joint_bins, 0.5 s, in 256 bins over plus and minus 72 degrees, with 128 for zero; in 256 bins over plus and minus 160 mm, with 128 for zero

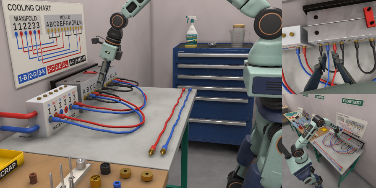R joints 7 46 12 87 -12 28 0, 690 20 117, 35 5 -94, 16 -99 1, 23. Torso joints 433. Base. Camera 185 1081 398, 28 -92 -28, -96 -28 -3

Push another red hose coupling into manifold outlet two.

133 115 149 158 124 118 102 42 128 128 128 128
